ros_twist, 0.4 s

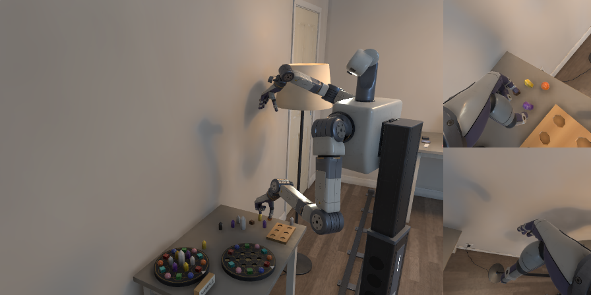R 605 -55 573, 0 0 -100, 100 0 0, 96, tips 15 -12 123, 21 106 124, 4 106 125, -13 107 122, -28 104 102. L 416 171 76, -1 0 -100, -100 1 1, 32, tips 15 -14 124, 15 -79 125, 6 -44 74, -10 -40 66, -21 -39 60. Camera -529 1269 886, 72 -62 -30, -66 -75 -2

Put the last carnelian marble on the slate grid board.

right_twist: {linear: {x: 0.000, y: 0.000, z: 0.000}, angular: {x: 0.00, y: 0.00, z: 0.00}}
right_gripper: {position: 0.096}
right_thumb: {thumb_x: 0.000, thumb_y: 0.000, thumb_z: 0.000}
right_index: {index_x: 0.000, index_y: 0.000, index_z: 0.000}
right_middle: {middle_x: 0.000, middle_y: 0.000, middle_z: 0.000}
right_ring: {ring_x: 0.000, ring_y: 0.000, ring_z: 0.000}
right_little: {little_x: 0.000, little_y: 0.000, little_z: 0.000}
left_twist: {linear: {x: 0.047, y: -0.130, z: -0.037}, angular: {x: -0.02, y: -0.01, z: 0.50}}
left_gripper: {position: 0.032}
left_thumb: {thumb_x: 0.000, thumb_y: 0.000, thumb_z: 0.000}
left_index: {index_x: 0.000, index_y: 0.000, index_z: 0.000}
left_middle: {middle_x: 0.000, middle_y: 0.000, middle_z: 0.000}
left_ring: {ring_x: 0.000, ring_y: 0.000, ring_z: 0.000}
left_little: {little_x: 0.000, little_y: 0.000, little_z: 0.000}
